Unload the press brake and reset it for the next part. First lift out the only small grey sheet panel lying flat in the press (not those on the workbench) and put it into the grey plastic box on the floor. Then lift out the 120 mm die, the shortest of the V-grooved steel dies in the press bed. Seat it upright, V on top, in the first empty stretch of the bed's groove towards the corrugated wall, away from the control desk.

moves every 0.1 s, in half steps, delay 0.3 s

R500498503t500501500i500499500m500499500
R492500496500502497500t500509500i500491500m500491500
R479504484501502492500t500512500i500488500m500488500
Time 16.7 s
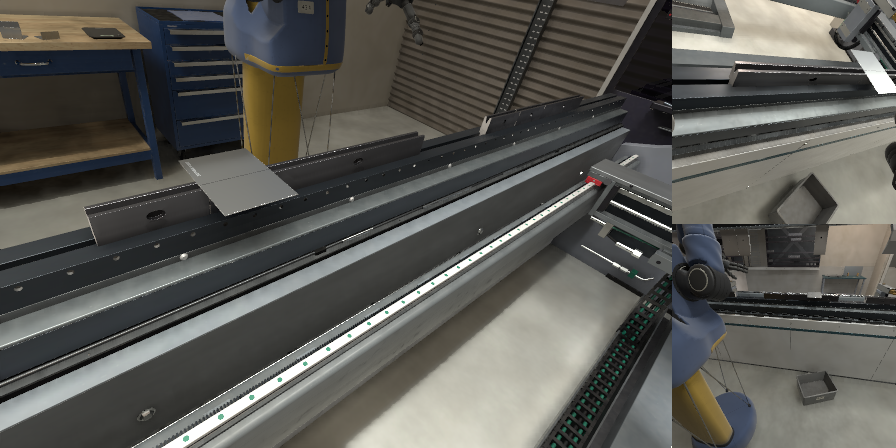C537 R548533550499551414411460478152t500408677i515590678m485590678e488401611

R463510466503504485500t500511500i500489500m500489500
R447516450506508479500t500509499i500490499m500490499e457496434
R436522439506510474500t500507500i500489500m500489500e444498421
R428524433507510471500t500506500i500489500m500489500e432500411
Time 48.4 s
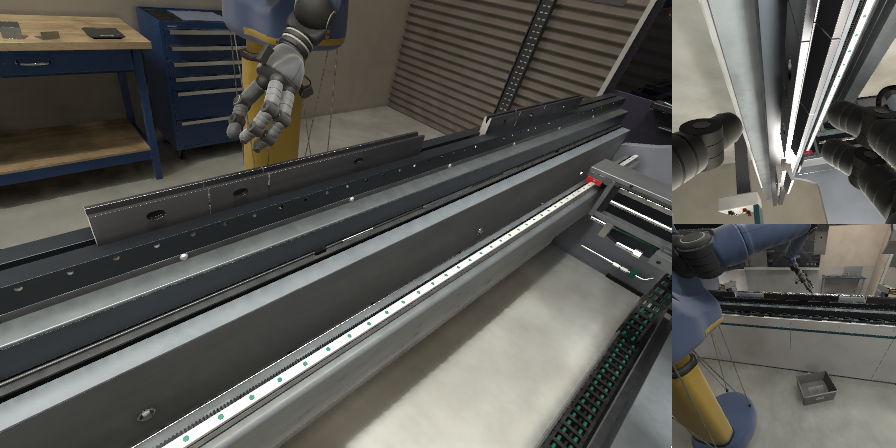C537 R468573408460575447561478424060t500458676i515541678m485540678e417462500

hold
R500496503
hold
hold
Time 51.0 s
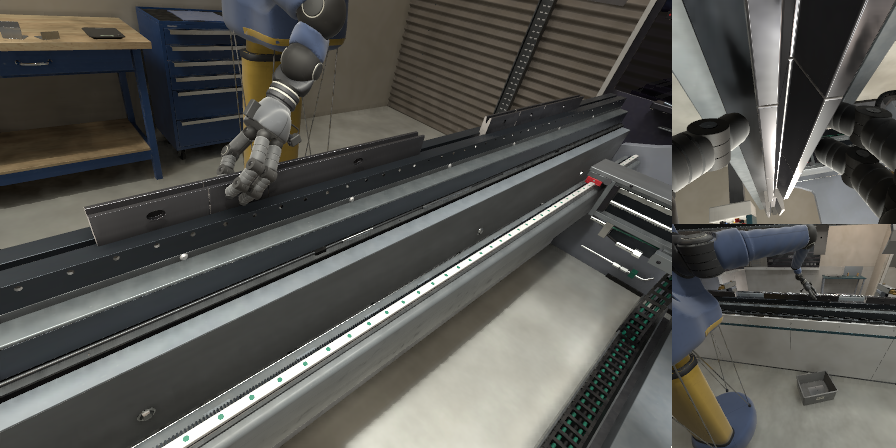C537 R463592395461575446562478425050t500463677i515535678m485535678e417477497

R512492514t500506499i500495499m500495499
Rt500499500i500500501m500501500
hold
Ri500502500
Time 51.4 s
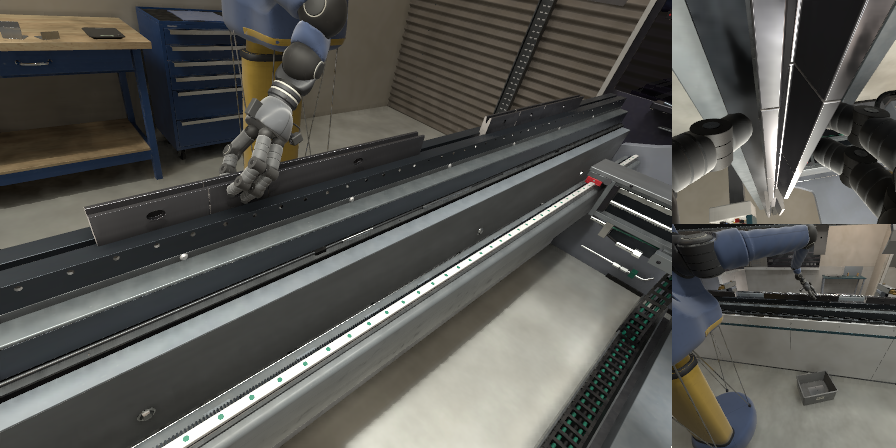C537 R464591397461575446562478425045t500466676i515533678m485533678e417477497

Rt500504500i500495499m500496500
Rt500504500
R501496504i500495500
Rt500504500i500496500m500496500
Rt500504500i500496500m500496500
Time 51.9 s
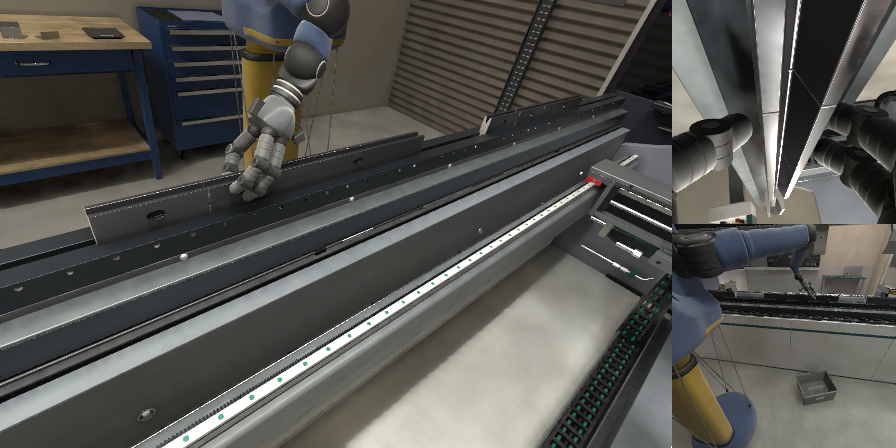C537 R464591397461575446562478425042t500467676i515531678m485532678e417477497

Ri500496500m500496500
Rt500504500i500496500m500501500
Rt500504500i500496500m500501500
Ri500496501
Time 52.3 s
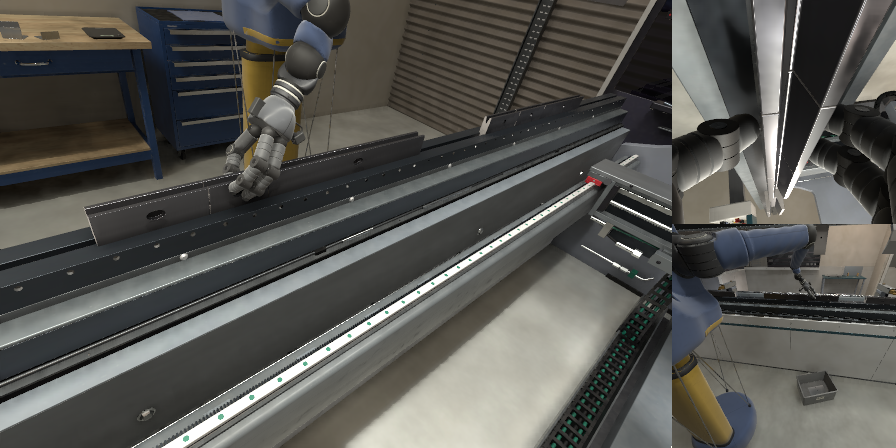C537 R465591397461575446562478425032t500472676i515526678m485528678e417477497

Rt500504500i500496500
Rt500499500i500495500
Ri500495500
Rt500498500i500499500
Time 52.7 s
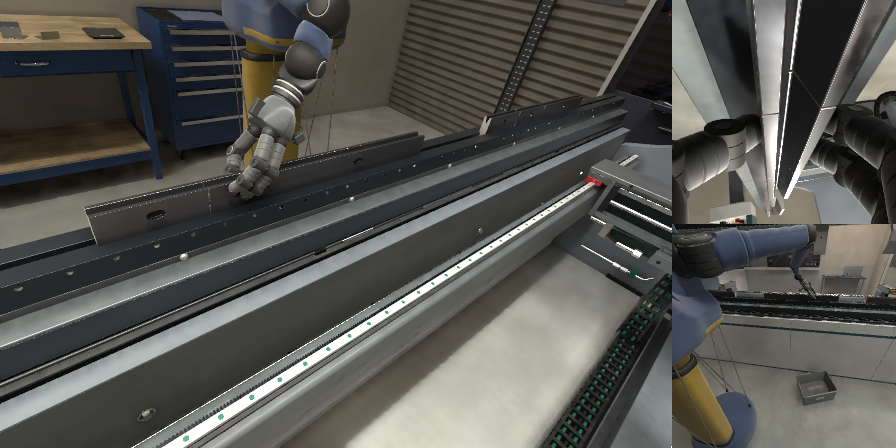C537 R465591397461575446562478425027t500476676i515522678m485528678e417477497

Rt500511497i500493497m500492498
Rt500520493i500486494m500485495
Rt500515495i500490496m500489497
R501492504t500515495i500489496m500488497
R501478504t500517493i500487495m500486496
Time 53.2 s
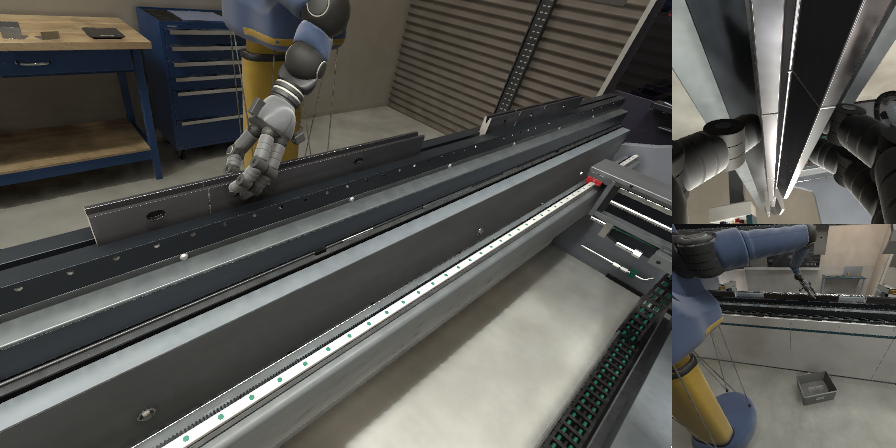C537 R465591397461575446562478425023t500477676i515518678m485527678e417477497

R501460504t500520492i500485494m500484495
R500438506t500523489i500484493m500482493
R499420511t500526488i500482492m500480493e492470506
R490410522t500527487i500481492m500479493e479462510
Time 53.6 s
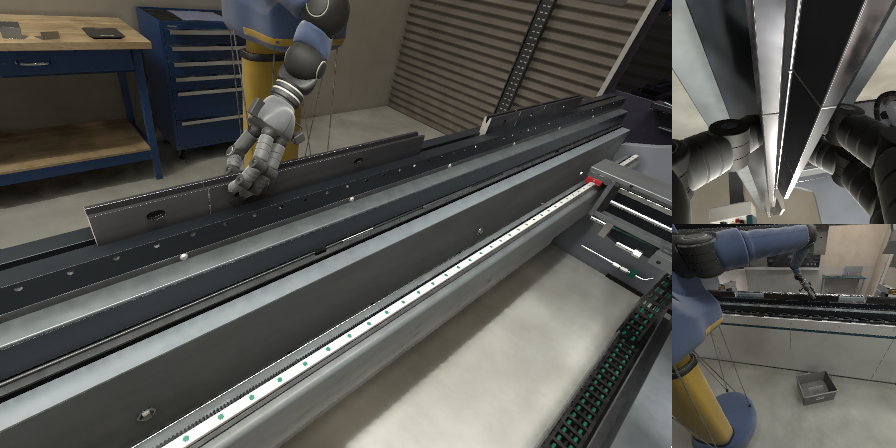C537 R464591397461575446562478425021t500478676i515517677m485526678e416476497

R483400535m500479492e468460511
R480404548500496500500e452462514
R491416555500488500500e445470515
R511444559500478500500e446480514
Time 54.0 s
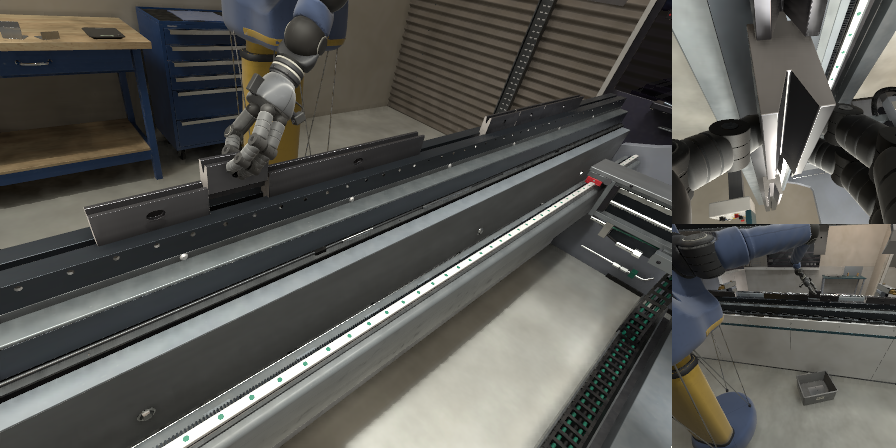C537 R463577399461575446562477425020t500478676i515516677m485526678e409467500

R533470561501468502500e451488513
R546488563501462502500e454498510
R547492562500462500500e451506510
R547492562502462499500e451510510
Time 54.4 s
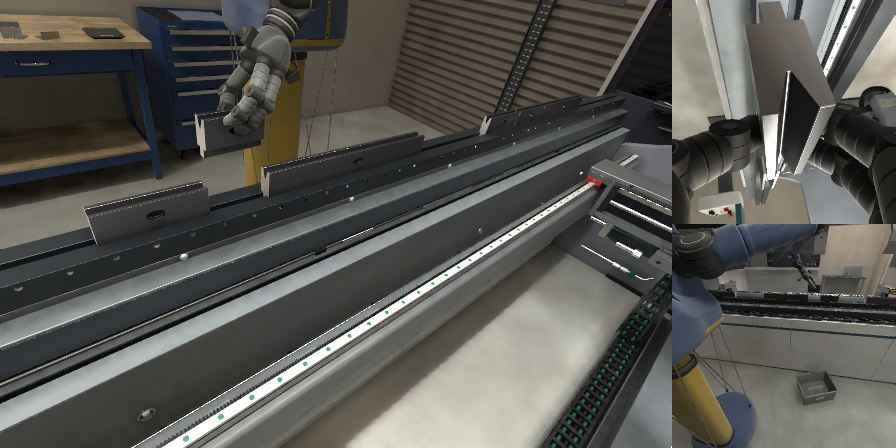C537 R462564410469574441571477433020t500478676i515516677m485526677e396461504

R546490563502460499500e449512511
R547488562502460499500e440534509
R547490562502460499500e441544508
R546492561502460499500e442546509
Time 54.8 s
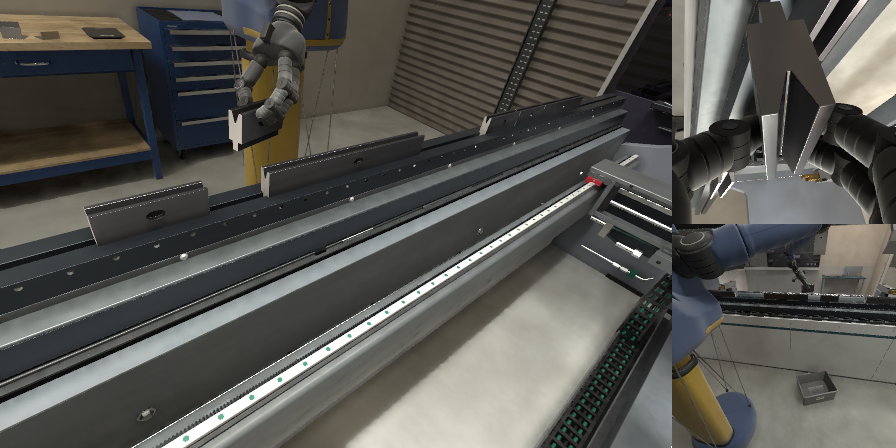C537 R473564422486574435587478456020t500478676i515515677m485526677e386462506

R547492559500460497500e442554509
R547490559500460497500e447546511
R546490558499460498500e453530513
R549488558499458498500e459524514
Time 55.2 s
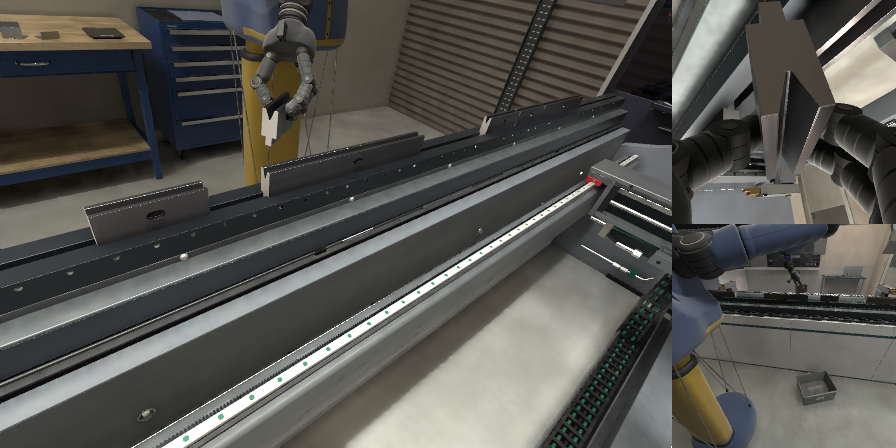C537 R483565434505575434596478482020t500478676i515515677m485526677e374471508

R549488558502460499500e463522513
R551488557502460499500e468520511
R551490554500460497500e468520511
R551490551500458497500e474522509
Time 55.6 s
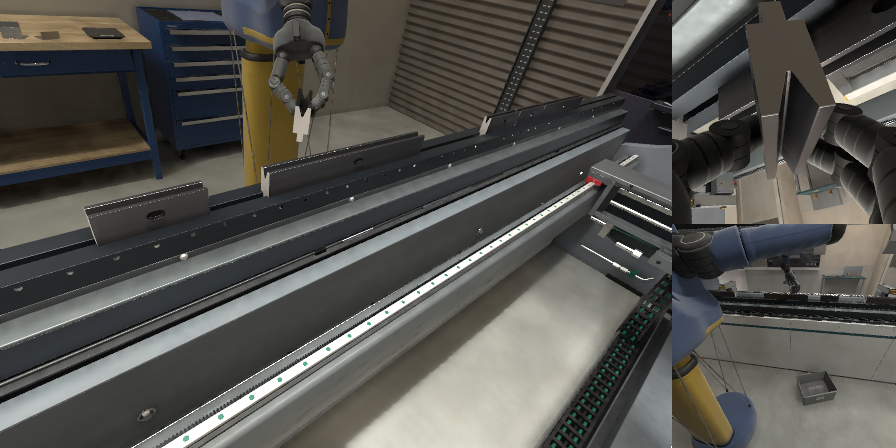C537 R493565445523574437597479511020t500478676i515515677m485526677e367475510

R553490550500458497500e482514507
R554490551500460497500e488510505
R555488550500460497500e496510501
R556488547502458499500e499514498
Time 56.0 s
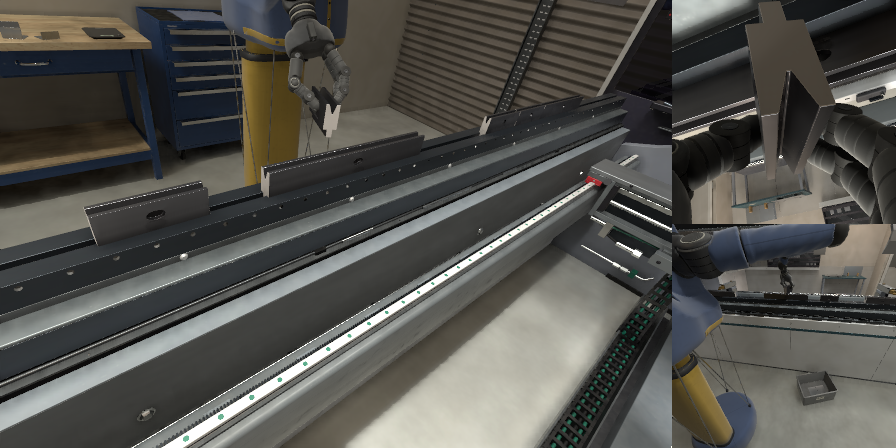C537 R504566455540575447590479538020t500478676i515515677m485526677e363477511

R556490544502458499500e505510496
R557490543502460496500e513504494
R559488542500460497500e524498491
R562488542502460499500e532502486
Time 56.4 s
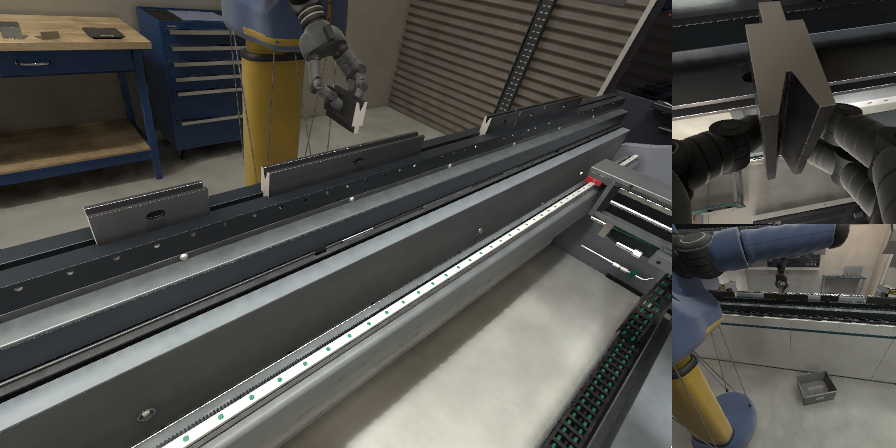C537 R516566465553575461575479562020t500478676i515515677m485526677e365478511

R562488539502460499500e537500485
R562490539500460497500e544498484
R562490536500460497500e548496483
R565488537500460497500e560494481
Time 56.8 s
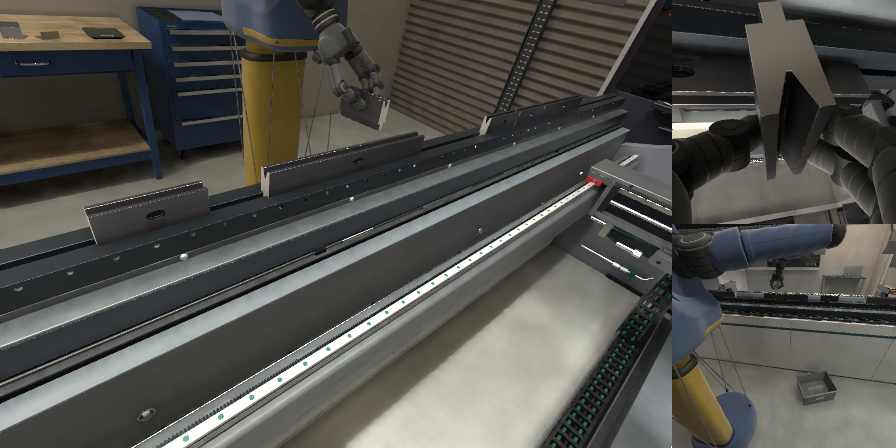C537 R529567474562575478555478581020t500478676i515515677m485526677e372477508

R565488534500460497500e563492481
R567488533500460500500e574494479
R568488531500460500500e580494480
R570490533500462497500e582490483
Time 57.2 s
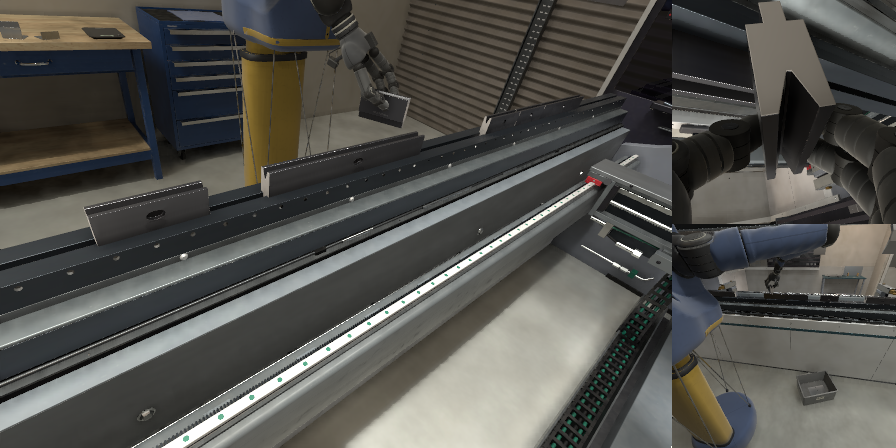C537 R543568481566575497529478593020t500478676i515515677m485526677e384475504

R568492531500462497500
R567490530500462500500
R567488530500462500500
R568490531500462500500
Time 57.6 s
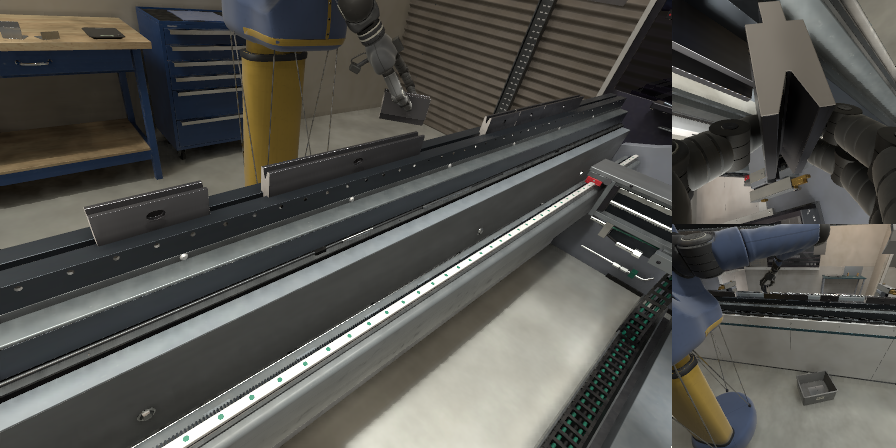C537 R558568488564575517501478597020t500478676i515515677m485526677e401473500

R568492531500462500500e615490497
R570494530499462498500e619490502
R569496529499464498500e621490507
R564508530499466498500e621502510
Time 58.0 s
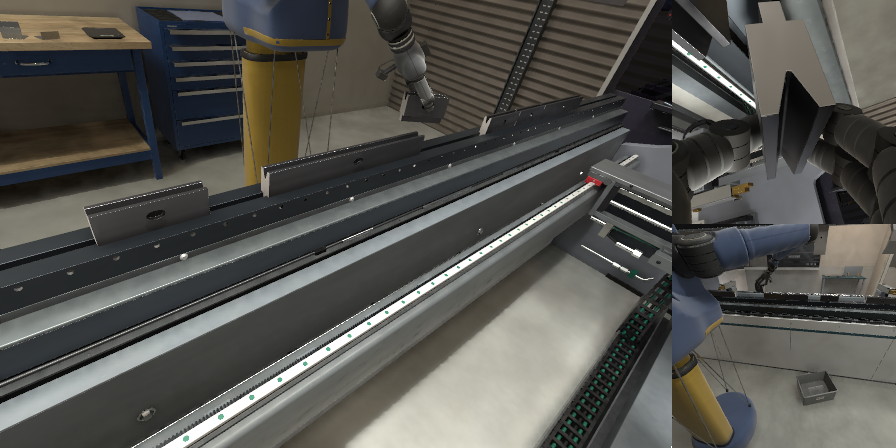C537 R573569495557575535473477593020t500478676i515515677m485526677e423471498

R561520529497470500500e619508514
R553534526498476501500e609520515
R545540522500482500500e593530514
R529536515499488498500e566530510
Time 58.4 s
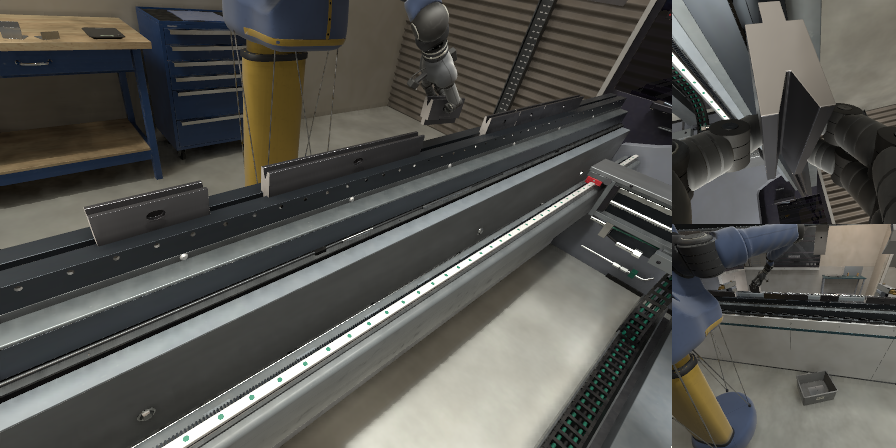C537 R588572501546574549449477583020t500478676i515515677m485526677e447470500

R518522509499494498500e546522508
R505506506
hold
hold
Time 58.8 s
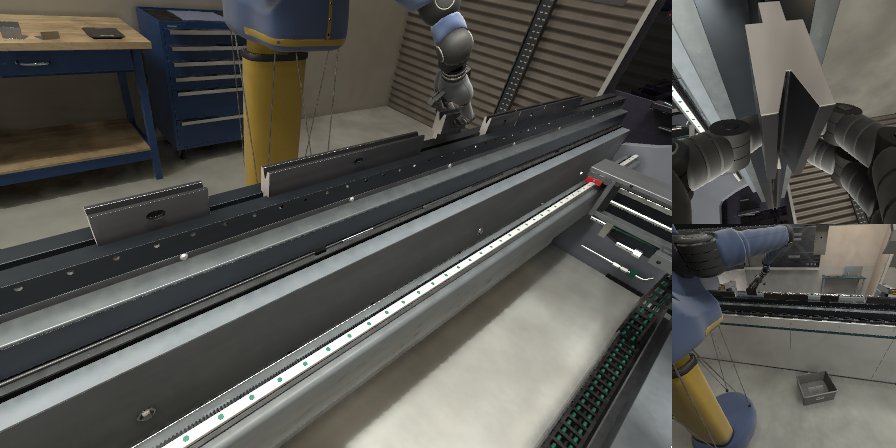C537 R597582505539575554438477575020t500478676i515515677m485526677e461474502

hold
R500490500
R499494498506500500500
R497498497511500501500
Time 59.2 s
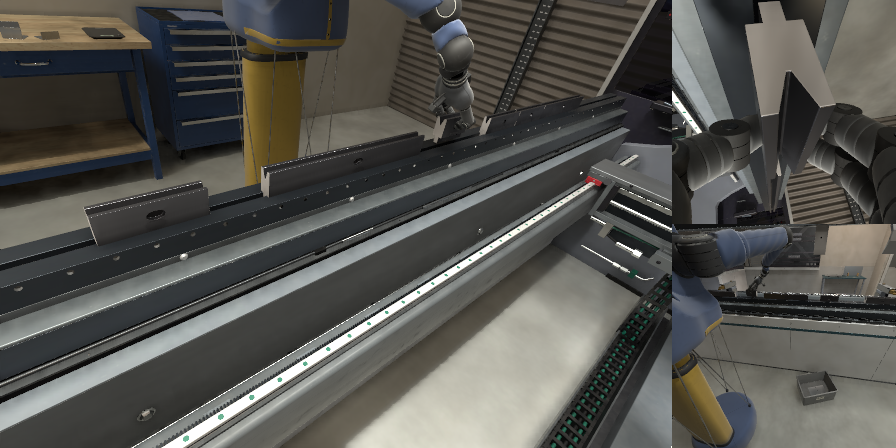C537 R597583505539574554438478575020t500478676i515515677m485526677e461475502

R497502497510500502500
R499502498505500503500
R501496502503500503500
R501494502
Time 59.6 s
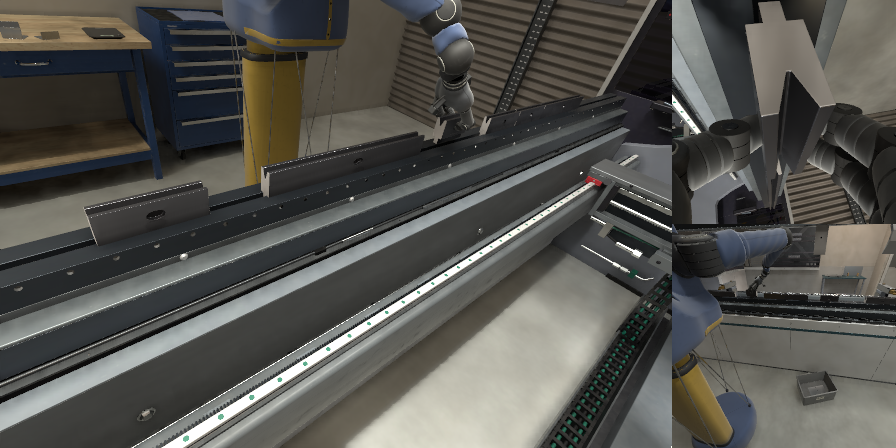C537 R597585505539572558438473574020t500478676i515515677m485526677e462478502

R503492497
R502492496497500500500
R500494500496500498500
R497494503493500498500
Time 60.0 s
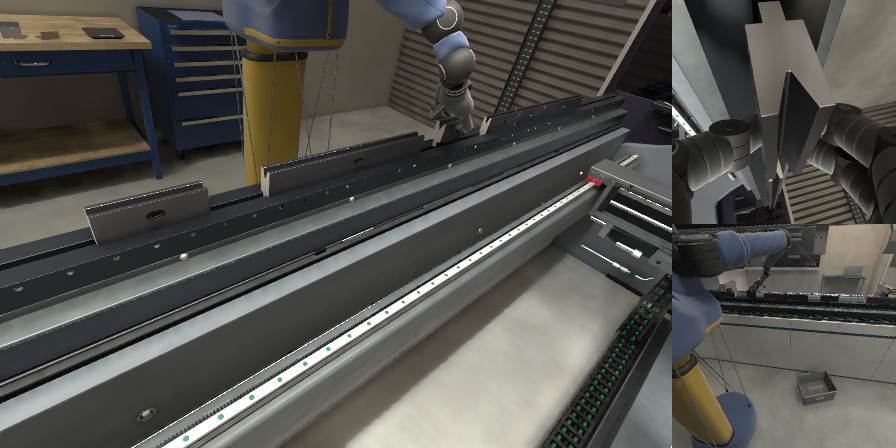C537 R597586504537571559439471573020t500478676i515515677m485526677e464480502

R497496503493500498500
R498496504493500501500
R500500506493500501500
R500498506
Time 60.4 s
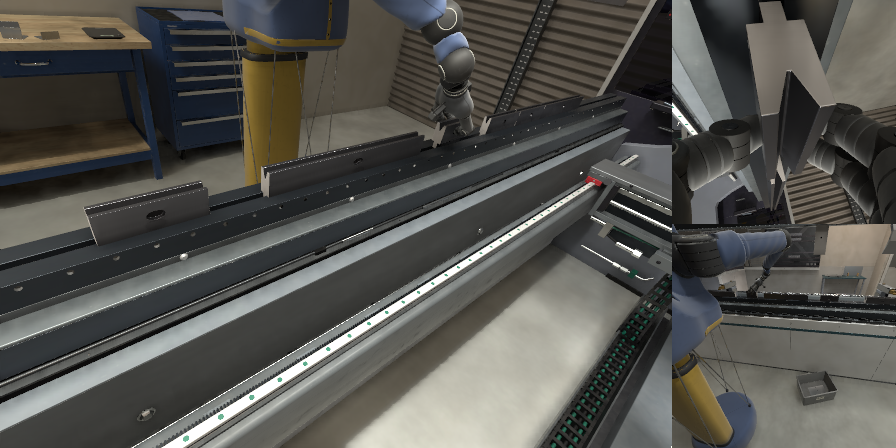C537 R598587504538573557439474574020t500478676i515515677m485526677e464479502

R497498503
R498498501
R498498501
R500498503
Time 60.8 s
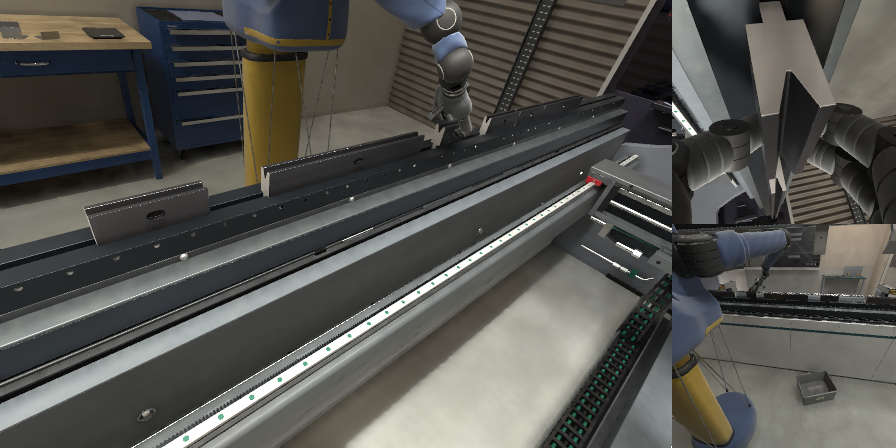C537 R598589505538575555439476575020t500478676i515515677m485526677e464479502

R500496503
hold
R498492501
hold
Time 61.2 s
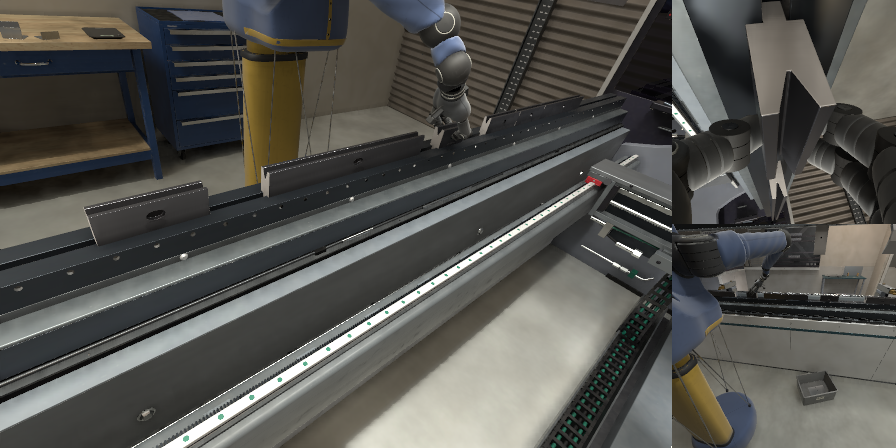C537 R598591505538574555439476575020t500479676i515515677m485526677e464480502

R498492501498500501500
R498488501500500500500
hold
hold
hold
